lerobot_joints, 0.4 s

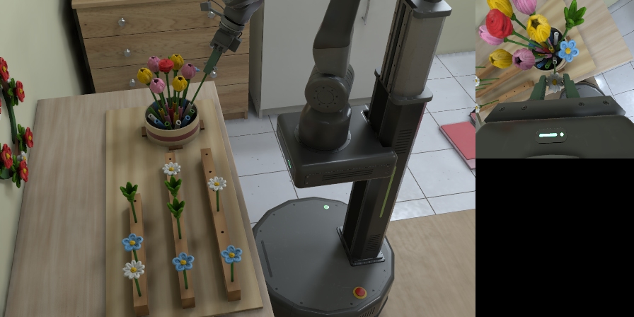R joints 28 4 114 30 43 -22, 369 -143 194, 49 13 -86, -34 -88 -32, 34. Torso joints 436. Base. Camera 505 1095 1030, -12 -71 -69, -98 17 0
{"j1.pos": 28.1, "j2.pos": 3.8, "j3.pos": 114.2, "j4.pos": 30.0, "j5.pos": 43.1, "j6.pos": -21.9, "grip.pos": 31, "t1.pos": 436.2, "forward.pos": 0.0, "left.pos": 0.0, "turn_left.pos": 0.0}

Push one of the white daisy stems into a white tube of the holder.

{"j1.pos": 26.4, "j2.pos": 7.8, "j3.pos": 114.7, "j4.pos": 32.1, "j5.pos": 38.5, "j6.pos": -23.5, "grip.pos": 28, "t1.pos": 436.1, "forward.pos": 0.0, "left.pos": 0.0, "turn_left.pos": 0.0}
